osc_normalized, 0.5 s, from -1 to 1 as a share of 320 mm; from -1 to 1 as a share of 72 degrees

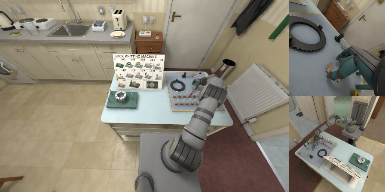R 603 -277 41, 0 0 -100, 100 3 0, 32, tips 12 9 105, 13 70 106, 5 36 62. Base. Camera 13 160 698, 58 1 -81, 2 -100 0

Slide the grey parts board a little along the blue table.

[0.000, -0.002, -0.067, 0.000, 0.000, 0.000, 0.20, 0.000, 0.000, 0.000, 0.000, 0.000, 0.000, 0.000, 0.000, 0.000, 0.000, 0.000, 0.000]
